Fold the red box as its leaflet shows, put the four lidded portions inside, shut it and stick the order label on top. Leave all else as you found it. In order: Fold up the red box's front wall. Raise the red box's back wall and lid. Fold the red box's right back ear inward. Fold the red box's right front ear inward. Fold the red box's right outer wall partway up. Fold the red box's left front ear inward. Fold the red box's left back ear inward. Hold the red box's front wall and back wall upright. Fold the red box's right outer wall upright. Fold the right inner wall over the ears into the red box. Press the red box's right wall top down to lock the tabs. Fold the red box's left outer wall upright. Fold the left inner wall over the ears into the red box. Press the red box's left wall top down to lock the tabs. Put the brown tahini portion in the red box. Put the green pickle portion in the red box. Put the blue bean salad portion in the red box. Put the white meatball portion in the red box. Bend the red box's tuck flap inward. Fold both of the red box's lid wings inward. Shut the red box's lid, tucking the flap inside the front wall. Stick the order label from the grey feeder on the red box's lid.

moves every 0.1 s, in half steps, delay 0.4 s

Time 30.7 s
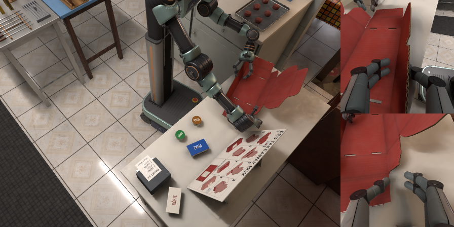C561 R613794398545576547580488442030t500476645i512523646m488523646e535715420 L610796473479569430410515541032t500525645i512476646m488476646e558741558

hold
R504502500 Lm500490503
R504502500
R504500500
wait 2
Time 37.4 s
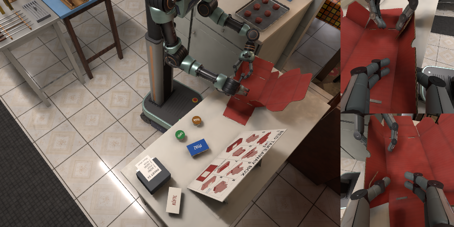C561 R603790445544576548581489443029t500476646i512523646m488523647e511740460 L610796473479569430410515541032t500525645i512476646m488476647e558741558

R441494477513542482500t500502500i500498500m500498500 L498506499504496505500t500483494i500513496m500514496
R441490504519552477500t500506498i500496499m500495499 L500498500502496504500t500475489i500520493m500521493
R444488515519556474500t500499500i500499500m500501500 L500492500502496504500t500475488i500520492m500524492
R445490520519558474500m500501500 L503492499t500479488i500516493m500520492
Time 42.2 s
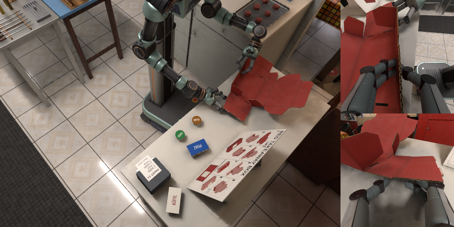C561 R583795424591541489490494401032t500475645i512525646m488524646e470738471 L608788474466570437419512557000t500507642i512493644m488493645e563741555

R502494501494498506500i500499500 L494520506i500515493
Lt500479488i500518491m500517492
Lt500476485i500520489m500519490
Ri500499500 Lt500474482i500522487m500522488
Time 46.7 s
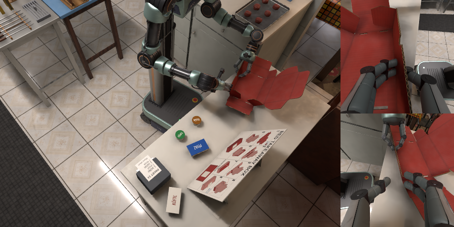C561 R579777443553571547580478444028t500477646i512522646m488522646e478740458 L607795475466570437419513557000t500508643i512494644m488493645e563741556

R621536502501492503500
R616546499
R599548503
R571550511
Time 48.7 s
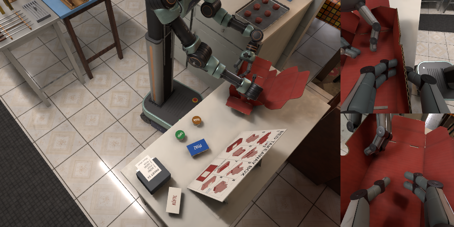C561 R619796450523575561597489477029t500476646i512523647m488521645e538726449 L607795475467570436419513557000t500507643i512494644m488493645e562741556

Rm500506503
Rm500506504
Rm500507504 Lt500479487i500517491m500515494
Rm500508504 Lt500492496i500506497m500505498
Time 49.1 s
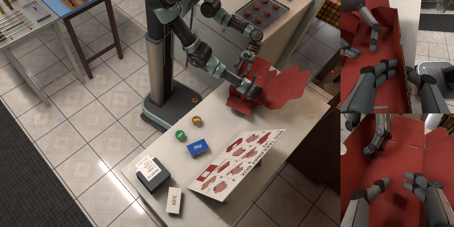C561 R619796451524575561597488477028t500476645i512523647m488520645e539726448 L607795475467570436419513557000t500507643i512494644m488493645e563741556

L499502502t500501500i500499500m500499500
Rm500509504 L500500500t500502500i500498500m500498500
Rm500510504 L500498500t500503500i500497500m500497500
Rm500510505 Lt500503500i500496500m500497500
Rm500511505 L501496498t500512501i500489501m500488501
Rm500512505 Lt500511502i500488502m500488501
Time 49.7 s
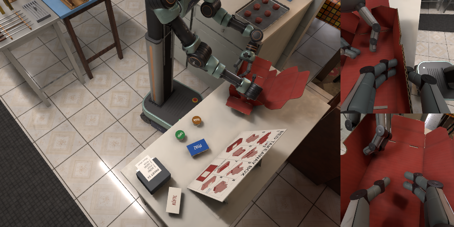C561 R619796450524575561597488477028t500476645i512523647m488520645e538726448 L607795475467570436419513557000t500509643i512493644m488491645e563741556

Rm500513505 L502494501500498500500t500509502i500490502m500491501
Rm500513505 L506492513503492499500
R493522500m500514505 L513492529507484497500i500497501
Rm500515505 L515492537509480496500t500501500
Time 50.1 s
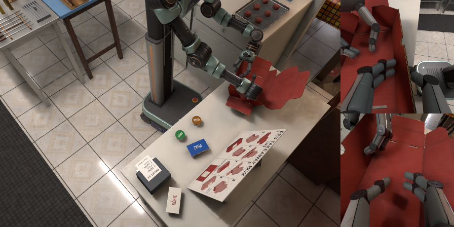C561 R619796450524575561596487477028t500476646i512523647m488520645e538726448 L607795475466570437419512557010t500514644i512488644m488486645e563741556

L515490540508478498500t500501500
Rm500516504 L519492542508480498500
Rm500516504 L523494547506484499500
Rm500517504 L529494556
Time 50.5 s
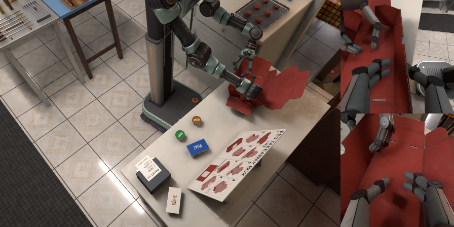C561 R619796450524575561596487477028t500476646i512523647m488520646e538726448 L608794478471571436416512553028t500523645i512478646m488478646e561741559

L536496563503496499500
Rm500517504 L543496567
Rm500518504 L545496561
L547494531
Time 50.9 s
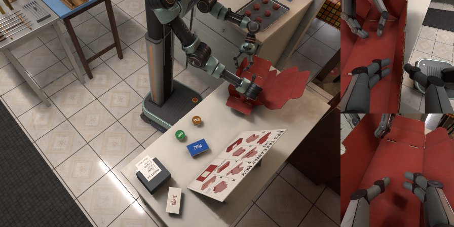C561 R619796450525575561596487477029t500476646i512523647m488521646e538726448 L612792487481575437409511541029t500524645i512478647m488478646e558741568

L547492496
Rm500519505 L545488469
L538488453
L521490443
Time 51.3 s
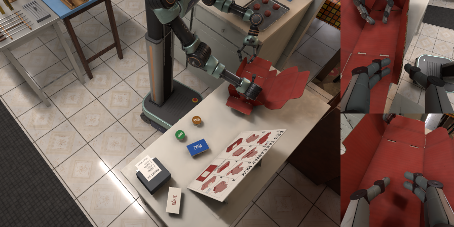C561 R619796450524575561596487477029t500476646i512523647m488521646e538726448 L620791501482576438409511539029t500524645i512478647m488478646e566739582

Rm500520505 L507492436500500500500
L489496434
Rm500521505 L479498435
L472502447
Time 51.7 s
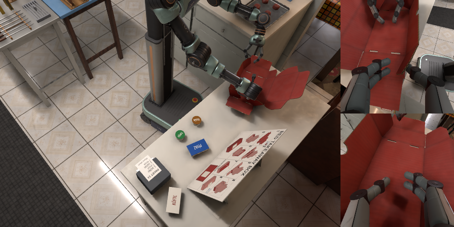C561 R619796450524575561596487477029t500476646i512523647m488521646e538727449 L628789497482576438409511540030t500525646i512478647m488478646e573739577

Rm500522505 L466506460
L461512476
L468512487
Rm500523505 L506502501
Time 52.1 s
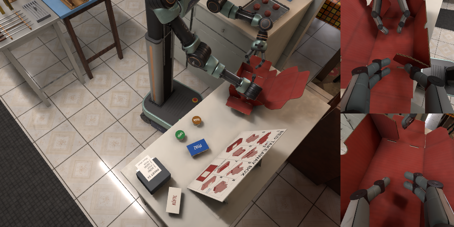C561 R619796450524575561596487477029t500476646i512523647m488521646e538727449 L627787485482576437409511540029t500524645i512478647m488478646e572741565

L547490520
L562488541
L555494555
Rm500523504 L548500563
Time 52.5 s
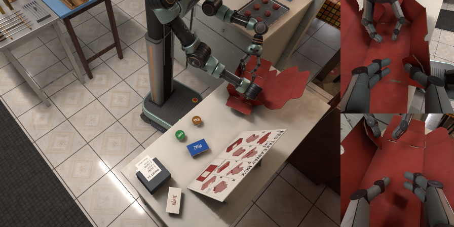C561 R619796450524575561597487477029t500476646i512523647m488522646e538727449 L619789479482576437409511540029t500523645i512478647m488478646e565741559

L543500560
Rm500524504 L528500539
L510502514
Rm500524504 L503502499
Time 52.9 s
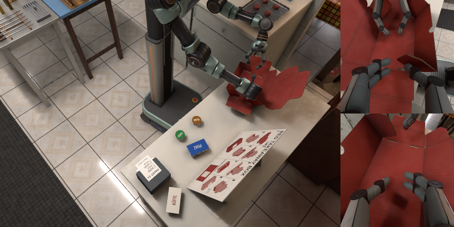C561 R619796450524575561597487477029t500476646i512523647m488522647e538727449 L629787487482576438409511540029t500524645i512478647m488478646e574740567

hold
Rm500525504
hold
L505502496
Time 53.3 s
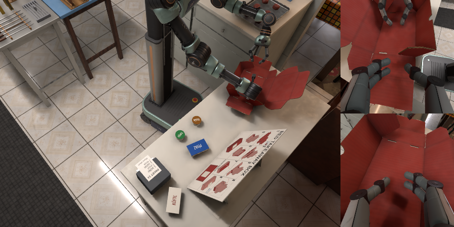C561 R619796450524575561596487477029t500476646i512523647m488522647e538727449 L634787495482576437409511540029t500524645i512478647m488478646e578738574

L506504494
Rm500525503
hold
Rm500526503 L504502498
hold
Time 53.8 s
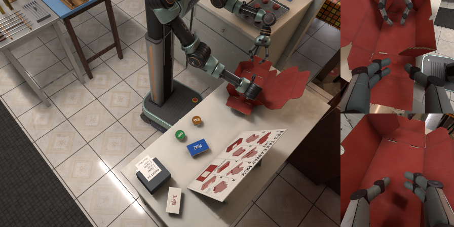C561 R618796450524575561597487477029t500476646i512523647m488522647e538727449 L634787495482576437409511540029t500524645i512478647m488478646e579738574

Rm500525504 L511504497
Rm500525504 L545510495
L585516496
Rm500517503 L605520497
Rt500503499i500497499m500501500 L606524496
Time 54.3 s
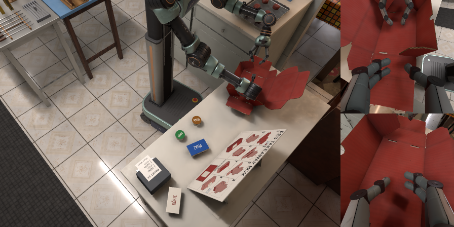C561 R618796450524575561597487477030t500476645i512523647m488525646e538727449 L634787495482576437409511540029t500524645i512478647m488478646e579738574

Rt500508497i500493498m500489497 L591528486
Rt500514495i500489497m500481496 L572532474
Rt500519492i500485495m500476494 L542530463
Rt500512495i500490497m500479496 L502516452
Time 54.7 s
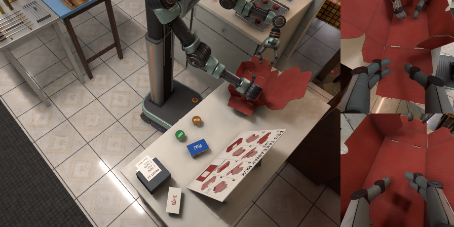C561 R619796450525575561596487477035t500477645i512523647m488535648e538727449 L651791494481576437409511540029t500524645i512478647m488478646e590735568

Rt500486505i500510503m500491501 L466502456
Rm500493502 L449492480
Rm500496504 L443482497t500502501
Ri500506501 L446474507
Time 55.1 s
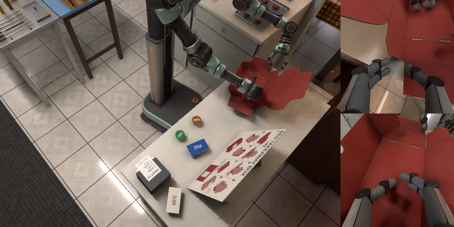C561 R621796450525575561596486477009t500493639i512510643m488530645e538726448 L665796489481575437409510540029t500523645i512478647m488478646e605727556

Rt500496501 L448476493
Rm500495502 L448480474
Rm500495502 L450486459
L458492450
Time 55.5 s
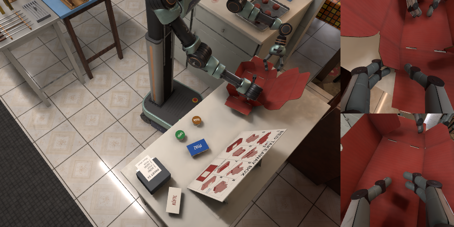C561 R620796449525576560596486477027t500478645i512521646m488525646e538727449 L655794485482576438409511540030t500524645i512476647m488478646e598732556

L467498447
Rm500495501 L481506448i500501499
Rt500501500 L494514454
L505518458
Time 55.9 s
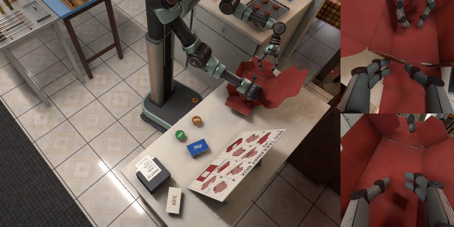C561 R620796449525576560596486477030t500476645i512523646m488524647e538726448 L645790480482576438409511539030t500524646i512477647m488478646e589736558

L507510485
L501486533i500499501
L504474573m500498501
L522482589
